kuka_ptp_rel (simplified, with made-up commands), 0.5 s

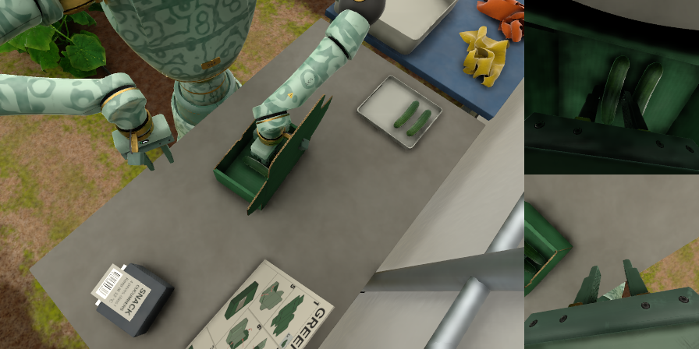R joints 122 57 -127 135 99 -80 105, 394 -243 146, 18 -1 -98, -7 -100 0, 38. L joints 96 10 -118 89 107 -73 127, 459 27 23, 1 0 -100, 44 -90 0, 34. Torso joints 297. Base. Camera 768 -173 813, -32 18 -93, 48 88 1

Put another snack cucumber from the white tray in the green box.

R: PTP_REL {A1 0.00, A2 -0.11, A3 0.02, A4 -0.02, A5 0.03, A6 -0.01, A7 0.08}
L: PTP_REL {A1 11.59, A2 7.53, A3 2.79, A4 13.63, A5 8.18, A6 -5.77, A7 1.66}
